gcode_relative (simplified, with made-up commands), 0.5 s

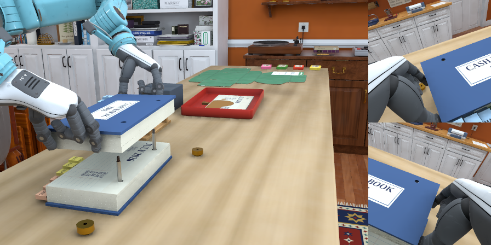R 503 -134 117, 1 45 -89, 100 -4 -1, 40, tips 8 10 124, 12 88 124, 6 44 73. L 505 130 121, 2 -45 -89, -100 -4 0, 41, tips 7 -10 124, 12 -88 125, 6 -44 72. Base. Camera 835 -640 309, -27 92 -27, 96 28 -2

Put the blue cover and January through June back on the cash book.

T1 G91 G1 X-9.6 Y-2.8 Z-11.8 A0.0 B0.8 C-0.4 S40.4
T2 G91 G1 X-8.1 Y-3.1 Z-13.3 A-0.2 B1.0 C-0.3 S39.7
